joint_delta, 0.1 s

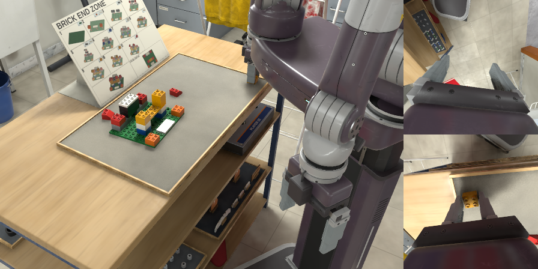R joints 121 69 11 102 -3 -2 -64, -112 -479 30, 0 0 -100, 81 58 0, 37. L joints 17 8 32 122 0 18 -17, 316 265 259, 0 0 -100, 0 100 0, 94. Torso joints 907. Base. Camera 713 592 832, -39 -68 -62, -87 49 1

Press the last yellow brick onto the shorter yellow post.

R500502499497500504500497
